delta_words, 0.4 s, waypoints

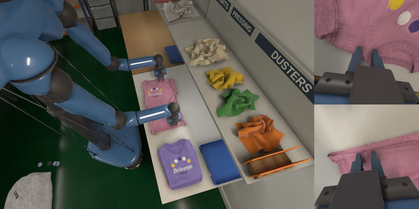R 86 986 429, 6 100 1, -98 6 -19, 22. L 2 986 835, 8 100 2, -98 8 -20, 26. Base. Camera 1002, -3 86 51, 100 3 0

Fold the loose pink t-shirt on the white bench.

R left 6 down 3 near 1 close 11 L left 6 down 4 near 2 tipleft 1 close 8 B500500500
